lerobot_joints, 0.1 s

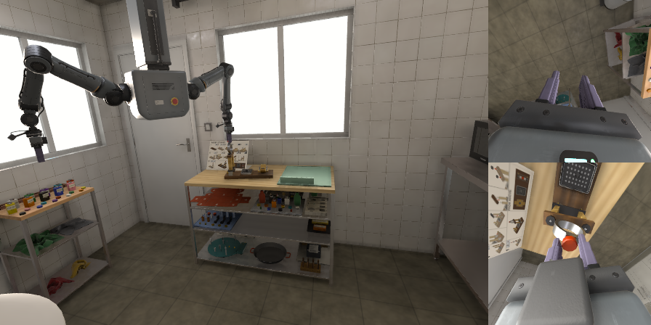R joints 9 119 -77 115 -20 6 -151, 128 -611 319, 0 0 -100, -91 41 0, 34. L joints 32 126 -71 117 -47 13 2, 169 619 416, 0 0 -100, 100 0 0, 40. Torso joints 765. Base. Camera -1509 650 655, 73 -63 -25, -66 -75 -7
{"right_j1.pos": 8.7, "right_j2.pos": 119.5, "right_j3.pos": -76.8, "right_j4.pos": 115.4, "right_j5.pos": -20.3, "right_j6.pos": 5.7, "right_j7.pos": -151.2, "right_grip.pos": 37, "left_j1.pos": 31.5, "left_j2.pos": 125.8, "left_j3.pos": -71.2, "left_j4.pos": 117.4, "left_j5.pos": -47.4, "left_j6.pos": 12.6, "left_j7.pos": 2.3, "left_grip.pos": 43, "t1.pos": 764.8, "forward.pos": 0.0, "left.pos": 0.0, "turn_left.pos": 0.0}

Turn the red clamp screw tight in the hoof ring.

{"right_j1.pos": 6.8, "right_j2.pos": 119.7, "right_j3.pos": -76.0, "right_j4.pos": 115.4, "right_j5.pos": -19.1, "right_j6.pos": 5.8, "right_j7.pos": -161.1, "right_grip.pos": 24, "left_j1.pos": 31.6, "left_j2.pos": 125.8, "left_j3.pos": -71.2, "left_j4.pos": 117.4, "left_j5.pos": -47.4, "left_j6.pos": 12.6, "left_j7.pos": 2.3, "left_grip.pos": 43, "t1.pos": 764.8, "forward.pos": -0.2, "left.pos": -0.2, "turn_left.pos": 0.0}
